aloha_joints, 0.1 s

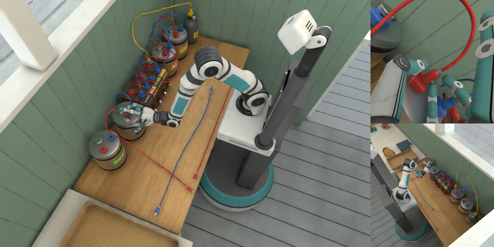R joints -34 38 125 22 -69 84, 640 280 228, 97 22 -9, 22 -97 0, 37, tips 0 -25 146, 104 -34 136, 16 22 147, -15 22 146, -113 -37 129. Torso joints 667. Base. Camera 70 860 1395, 20 -48 -86, -93 -38 0
[-0.585, 0.662, 2.187, 0.385, -1.207, 1.460, 0.23, 0.000, -0.025, 0.146, 0.104, -0.034, 0.136, 0.016, 0.022, 0.147, -0.015, 0.022, 0.146, -0.113, -0.037, 0.129, 0.667, 0.000, 0.000, 0.000]

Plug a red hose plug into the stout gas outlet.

[-0.557, 0.571, 2.206, 0.343, -1.008, 1.453, 0.23, 0.000, -0.025, 0.146, 0.104, -0.034, 0.137, 0.016, 0.022, 0.147, -0.014, 0.022, 0.146, -0.112, -0.036, 0.128, 0.667, 0.000, 0.000, 0.000]
